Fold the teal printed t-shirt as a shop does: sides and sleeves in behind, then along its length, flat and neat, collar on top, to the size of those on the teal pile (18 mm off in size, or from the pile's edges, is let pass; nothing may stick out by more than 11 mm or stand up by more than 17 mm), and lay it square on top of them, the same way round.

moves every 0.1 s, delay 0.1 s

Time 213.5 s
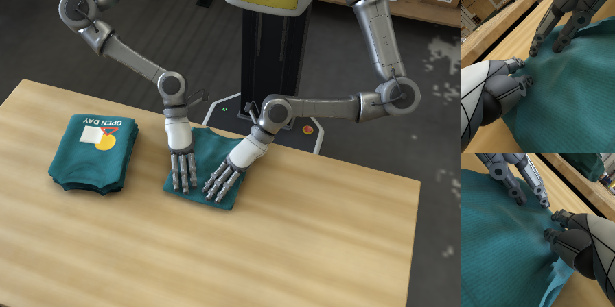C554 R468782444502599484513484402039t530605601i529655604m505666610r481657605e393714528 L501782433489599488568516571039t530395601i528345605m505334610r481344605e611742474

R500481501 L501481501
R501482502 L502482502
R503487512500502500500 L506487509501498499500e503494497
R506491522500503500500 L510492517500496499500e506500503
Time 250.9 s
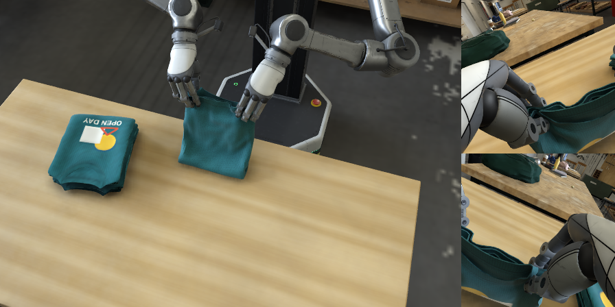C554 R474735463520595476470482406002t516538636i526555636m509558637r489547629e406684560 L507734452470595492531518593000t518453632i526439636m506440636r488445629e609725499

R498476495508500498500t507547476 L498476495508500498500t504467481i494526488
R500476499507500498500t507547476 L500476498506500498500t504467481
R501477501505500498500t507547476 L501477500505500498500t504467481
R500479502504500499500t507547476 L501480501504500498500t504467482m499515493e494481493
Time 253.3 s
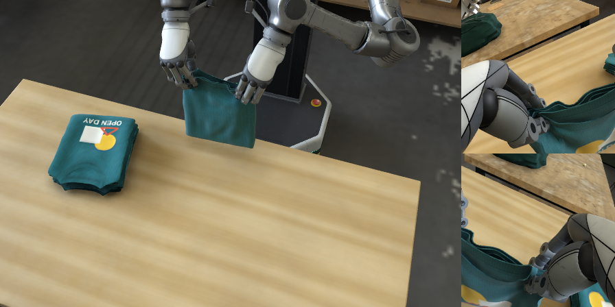C554 R474717463525596492470500405002t516537636i526554636m509558637r489547629e408669558 L507717452475597508531500595000t518454633i526439636m507440637r488445629e604710492

R502492507t507547476 L503492507t504466481
R502490509501501500500t507547476e500491502 L504491509501500500500t504466481
R503489512t507547476 L504489512501500500500t504466481
R505488514502500500500t507547476 L505488514502500499500t504466481
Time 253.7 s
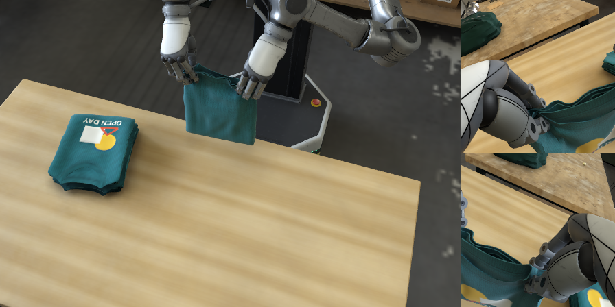C554 R475714466525597493469501405002t516537636i526554636m509558637r489547629e407665560 L508714455476596510531498595000t518454633i526439636m507440637r488445629e604709492

R506486516t507547476 L506486516502500499500t504466481
R506486519502500499500t507547476 L507486518502499499500t504466481
R507485522503500499500t507547476 L508486522502500499500t504466481
R508486524504500499500t507547476 L508487524503500498500t504466481e505489498
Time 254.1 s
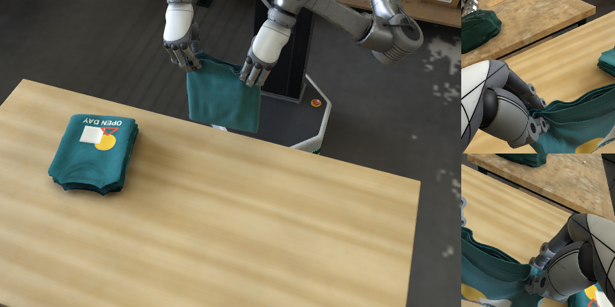C554 R477708473526596495469504405002t516537636i526554636m509558637r489547629e406661563 L510708462476596512531496595000t518454633i526439636m507440637r488445629e605706491

R508488526504500499500t507547476 L509488526504500498500t504466481e513479497
R509491527504500499500t507547476 L509490527504500498500t504466481e519472497
R510492527504500499500t507547476 L510492527504500498500t504466481e518474498
R509493527504500499500t507547476 L510493527505500499500t504466481e515473499
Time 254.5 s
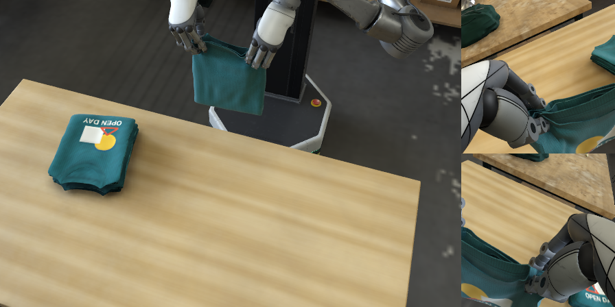C554 R480704484528596500469509405002t516537636i526554636m509558637r489547629e405657566 L514704473478596516530491595000t518454633i526439636m507440637r488445629e611696490

R509495527505500499500t507547476 L509494527505500499500t504466481e513478500
R509495526505499499500t507547476i492476488 L509495526505500498500t504466481e508484500
R508495524504499499500t507547476e499492506 L508495524504501498500t504466481e509483502
R507497522504500499500t507547476 L507497522504501499500t504466481e511481502
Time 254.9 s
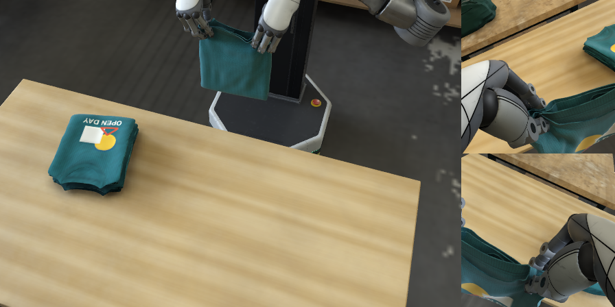C554 R484702495529595506469515406002t516537636i526554636m509558637r489547629e404654570 L518702484480596522530484594000t518454633i526439636m507440637r488445629e616688491

R507497520503500499500t507547476 L507496520503500499500t504466481e506488501
R506499517503500499500t507547476 L506499517503500499500t504466481e503496501
R505499514t507547476 L504499514t504466481e500500500
R504498511502500500500t507547476 L503497511502500499500t504466481e502497500
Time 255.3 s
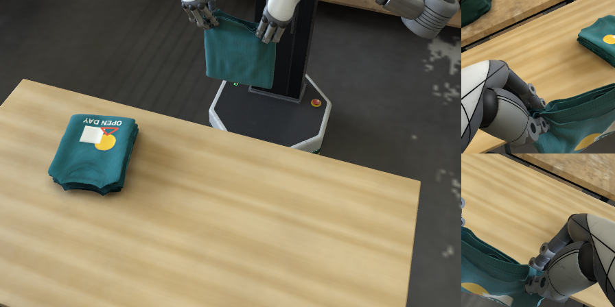C554 R487701503531595509469519407002t516537636i526554636m509558637r489547629e403651571 L520701492481595526530480593000t518454633i526439636m507440637r488445629e619684491

R503500509t507547476 L503500509t504466481
R502497506t507547476 L502497506t504466481
Rt507547476 Lt504466481
Rt507547476 Lt504466481
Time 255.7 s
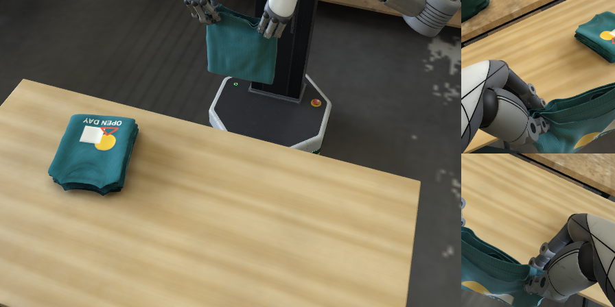C554 R488701506530595511469520407002t516537636i526554636m509558637r489547629e403651572 L521701495482595527530479593000t518454633i526439636m507440637r488445629e619683491

Rt507547476 Lt504466481
Rt507547476 Lt504466481
Rt507547476 Lt504466481
Rt507547476 Lt504466481
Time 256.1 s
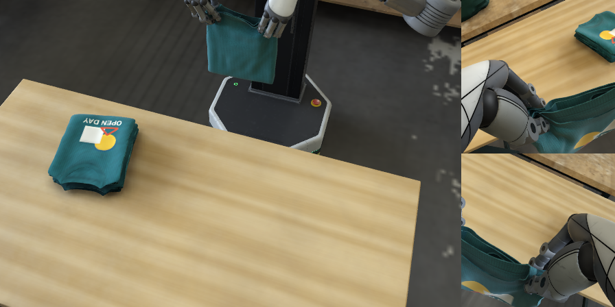C554 R488701506530595511469521407002t516537636i526554636m509558637r489547629e403651572 L521701495482595527530479593000t518454633i526439636m507440637r488445629e619683491

Rt507547476 Lt504466481
Rt507547476 Lt504466481
Rt507547476 Lt504466481
Rt507547476 Lt504466481
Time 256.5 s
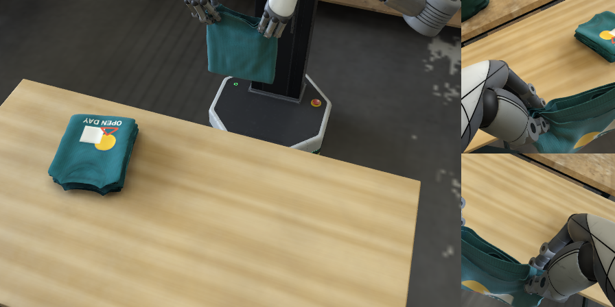C554 R488701506530595511469520407002t516537636i526554636m509558637r489547629e403651572 L521701495482595527530479593000t518454633i526439636m507440637r488445629e619683491

Rt507547476 Lt504466481
Rt507547476 Lt504466481 B501498501
Rt507547476 Lt504466481 B503492502
Rt507547476 Lt504466481 B507484504
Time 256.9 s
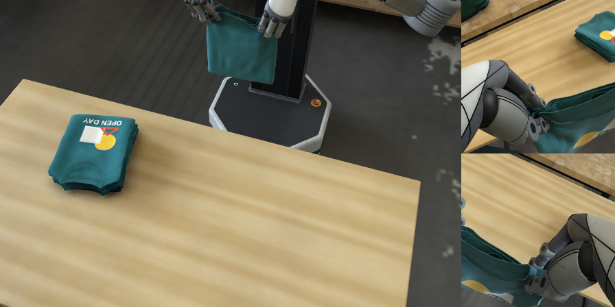C554 R488701506530595511469520407002t516537636i526554636m509558637r489547629e402651571 L521701495482595527529479593000t518454633i526439636m507440637r488445629e618683491

Rt507547476 Lt504466481 B510476506
Rt507547476 Lt504466481 B513469508
Rt507547476 Lt504466481 B516463510
Rt507547476 Lt504466481 B519457512
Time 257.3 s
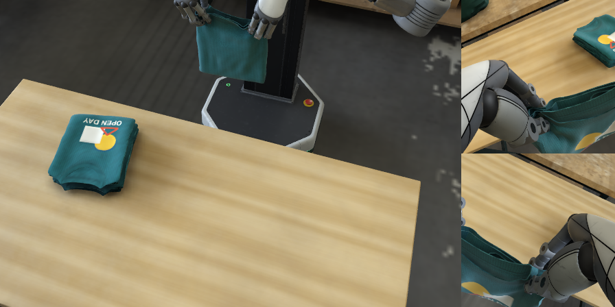C554 R477701504530595511471520406002t516537636i526554636m509558637r489547629e389651567 L511701494481595527528479594000t518454633i526439636m507440637r488445629e607683492

Rt507547476 Lt504466481 B522451513
Rt507547476 Lt504466481 B524447514
Rt507547476 Lt504466481 B526443515
Rt507547476 Lt504466481 B527439517
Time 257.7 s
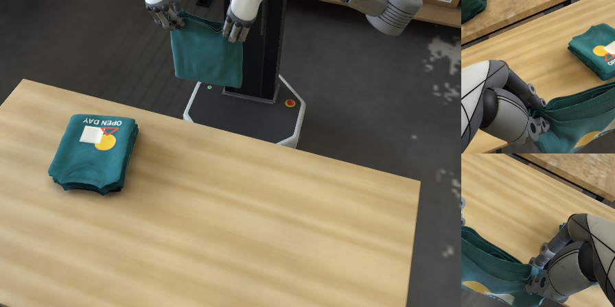C554 R459701499529595513475520405002t516537636i526554636m508558637r489547629e367651557 L493701490480594526524479595000t518454633i526439636m507440637r488445629e588683492

Rt507547476 L499499502t504466481 B528436517
Rt507547476 Lt504466481 B529435517
Rt507547476 Lt504466481 B529435517
Rt507547476 Lt504466481 B528436518
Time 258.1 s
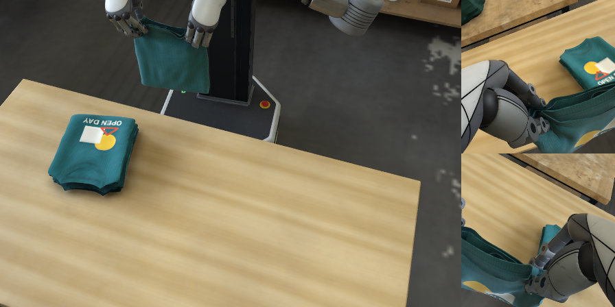C554 R435701491529595514480520404002t516537636i526554636m508558637r489547629e341651545 L470701484479595525519479596000t518454633i526439636m507440637r488445629e565683491

Rt507547476 Lt504466481 B528436518
Rt507547476 Lt504466481 B527438516
Rt507547476 Lt504466481 B526442515
Rt507547476 Lt504466481 B524446515
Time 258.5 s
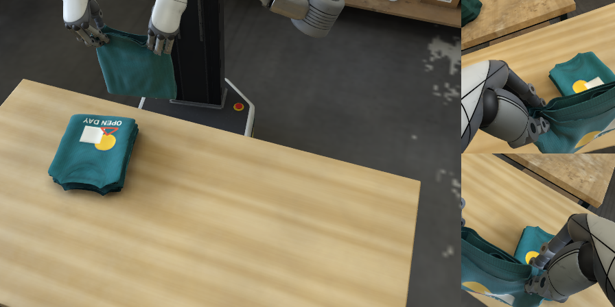C554 R412701483528595516485521403002t516537636i526554636m508558637r489547629e316651532 L447701477478595524514479597000t518454633i526439636m507440637r488445629e542683489

Rt507547476 Lt504466481 B522451514
Rt507547476 Lt504466481 B520456512
Rt507547476 Lt504466481 B517461510
Rt507547476 Lt504466481 B513468508
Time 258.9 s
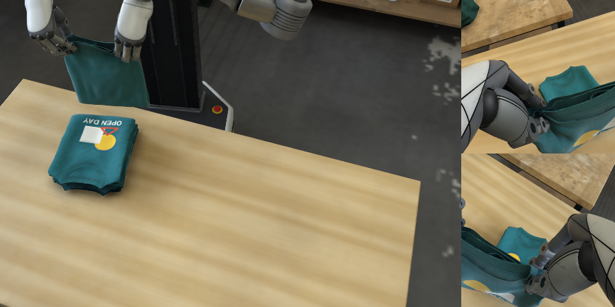C554 R396701475528595517489521403002t516537636i526554636m508558637r489547629e298651521 L430701471477595523510479597000t518454633i526439636m507440637r488445629e526683487

R502499502t507547476 Lt504466481 B510476506
Rt507547476 Lt504466481 B508483504
Rt507547476 Lt504466481 B504490503
Rt507547476 Lt504466481
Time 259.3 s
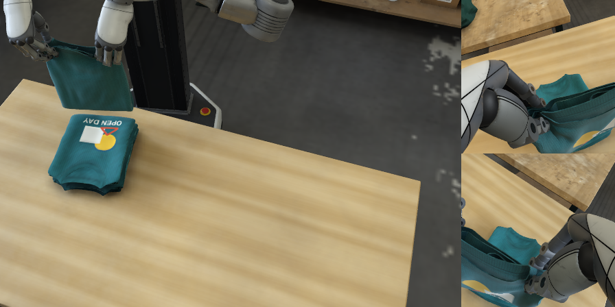C554 R388701471527595517490521403002t516537636i526554636m508558637r489547629e291650516 L423701468477595523509479597000t518454633i526439636m507440637r488445629e520683486

Rt507547476 Lt504466481
Rt507547476 Lt504466481
Rt507547476 Lt504466481
Rt507547476 Lt504466481
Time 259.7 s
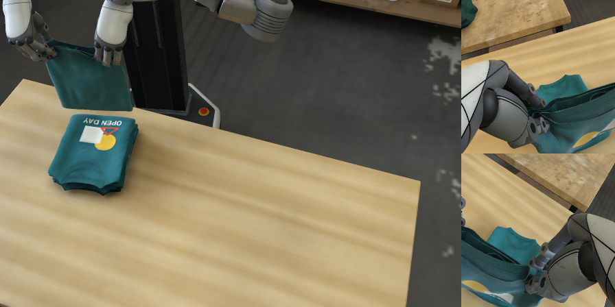C554 R388701472527595517490520403002t516537636i526554636m508558637r489547629e291651517 L423701468476595522508479597000t518454633i526439636m507440637r488445629e519683486

Rt507547476 Lt504466481
Rt507547476 Lt504466481
Rt507547476 Lt504466481
Rt507547476 Lt504466481
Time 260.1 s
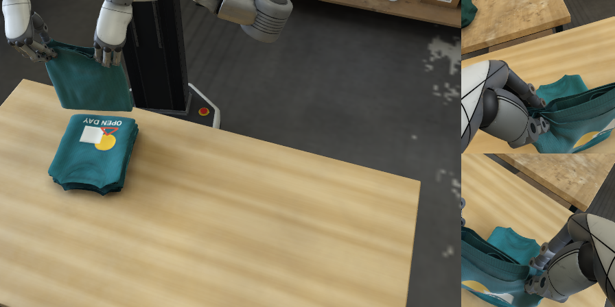C554 R388701471527595517490521403002t516537636i526554636m508558637r489547629e291651517 L423701468477595523508479597000t518454633i526439636m507440637r488445629e519683486

Rt507547476 Lt504466481
Rt507547476 Lt504466481
Rt507547476 Lt504466481
Rt507547476 Lt504466481
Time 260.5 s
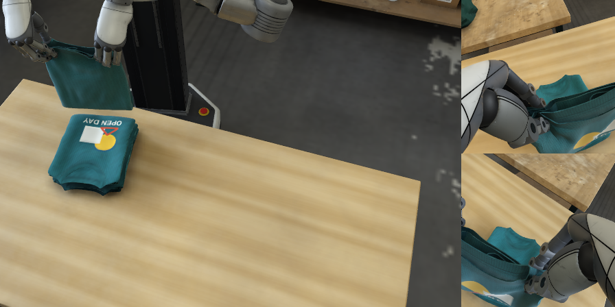C554 R388701471527595517490521403002t516537636i526554636m508558637r489547629e291651517 L423701468476595523508479597000t518454633i526439636m507440637r488445629e519683486

R500500502t507547476 L500500502t504466481
R500501503t507547476 L500501503t504466481
R500502503t507547476 L500502503t504466481
R500503504t507547476 L501503504t504466481
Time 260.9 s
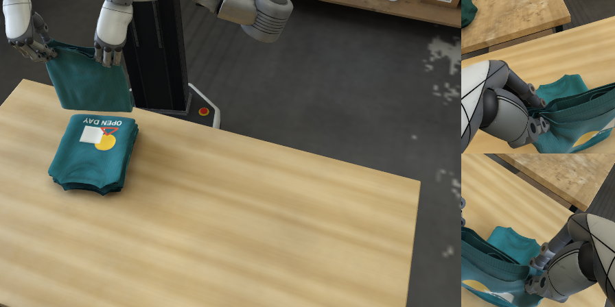C554 R388702472527595517490520403002t516537636i526554636m508558637r489547629e291651517 L423702469476595523508479597000t518454633i526439636m507440637r488445629e520683486

R501505505t507547476 L501505505t504466481
R501507506t507547476 L501507506t504466481
R500508506t507547476 L500509505500501500500t504466481
R500510505t507547476 L500510505t504466481
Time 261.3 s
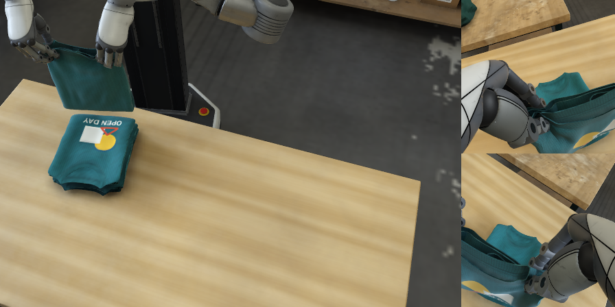C554 R388705474527595517490520403002t516537636i526554636m508558637r489547629e290653516 L423704470476595523509479597000t518454633i526439636m507440637r488445629e520686486

R500512504t507547476 L500511504t504466481
R500512503501500499500t507547476 L501512503t504466481
R500512501t507547476 L501513501501500500500t504466481
R500512499501500500500t507547476 L500513499t504466481
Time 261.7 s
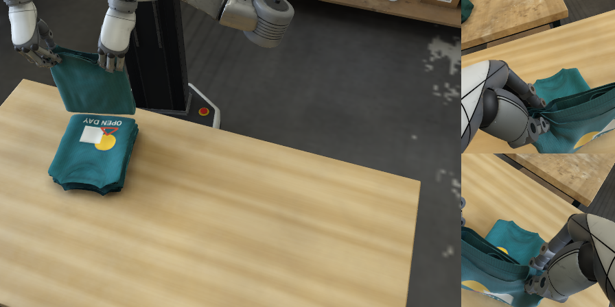C554 R388710475528594518490521403002t516537636i526554636m508558637r489546629e290656516 L423710471477595523509479597000t518454633i526439636m507440637r488445629e521689487

R500512497502500500500t507547476 L500511496502500500500t504466481
R499509493503500499500t507547476 L499509493503500500500t504466481
R499506490503500499500t507547476 L499506491503500500500t504466481
R498505489503500500500t507547476 L499504489503500500500t504466481
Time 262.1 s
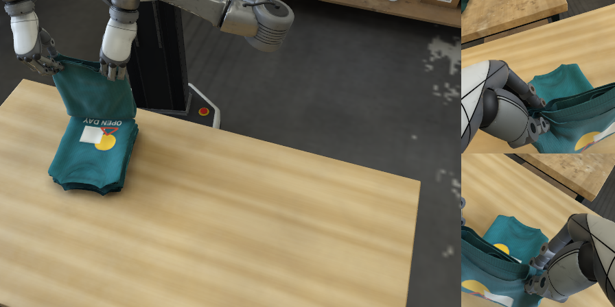C554 R388715472529593521490525404002t516537636i526554636m508558637r489546629e290659514 L423715469477594527510475596000t518454633i526439636m507440637r488445629e521692487

R498504489503500500500t507547476 L499503488503500500500t504466481
R499503488503499500500t507547476 L499503488503500500500t504466481
R499503488503500500500t507547476 L499504488503500499500t504466481
R499504488503500499500t507547476 L499505489503500499500t504466481
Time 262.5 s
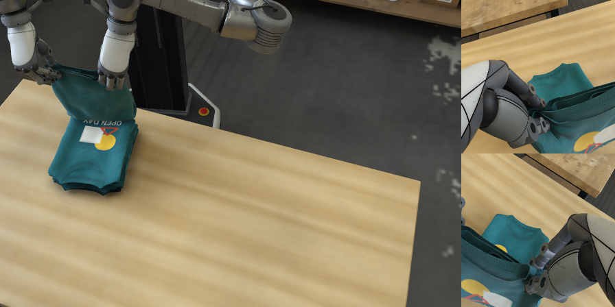C554 R387717467528592526491530405002t516537636i526554636m508558637r489546629e292661512 L422717463477592531510470595000t518454633i526439636m507440637r488445629e519693486

R499505489503500499500t507547476 L499505489503500500500t504466481
R499505490504500500500t507547476 L499506489504499500500t504466481
R499505490504500500500t507547476e506501494 L499506490504499500500t504466481
R499505491503500500500t507547476 L499505491503500499500t504466481
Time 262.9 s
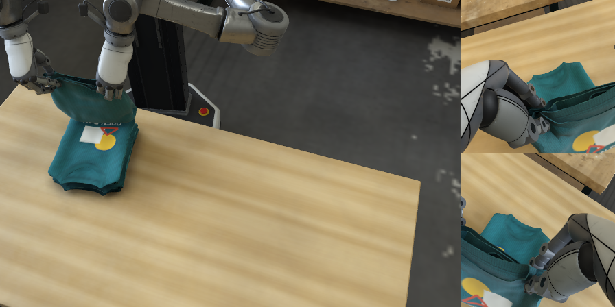C554 R387719462529590532491535407002t516537636i526554636m508558637r489546629e294662510 L422719458477590537509464593000t518454633i526439636m507440637r488445629e518694486

R499505493503500500500t507547476 L499504493503500499500t504466481
R499504495503500499500t507547476 L499503495502500500500t504466481
R499503496t507547476 L500503496502500500500t504466481
R499502497501500500500t507547476 L500502497t504466481
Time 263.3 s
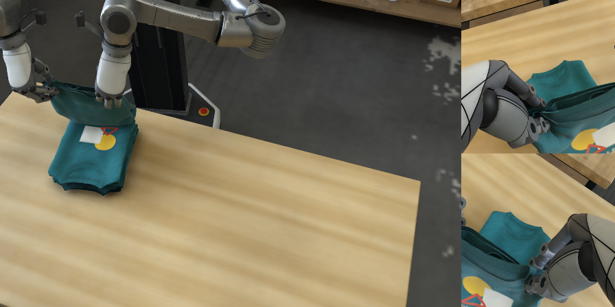C554 R387722458530589536491540409002t516537636i526554636m508558637r489546629e295663509 L421721455478589541509460591000t518454633i526439636m507440637r488445629e516695485

R500501499t507547476 Lt504466481
Rt507547476 Lt504466481
R500499501t507547476 L500499501t504466481
Rt507547476 Lt504466481
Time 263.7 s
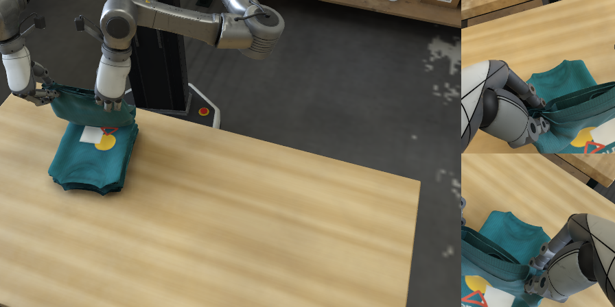C554 R387722458530588536491540409002t516537636i526554636m508558637r489546629e295663508 L421722454478588541509460591000t518454633i526439636m507440637r488445629e516695485

Rt507547476 Lt504466481
Rt507547476 Lt504466481
Rt507547476 Lt504466481
Rt507547476 Lt504466481
R500499500501500500500t507547476 L500499501501500500500t504466481
R500500499t507547476 L500500499t504466481
R500501498501500500500t507547476 L500502498501500500500t504466481
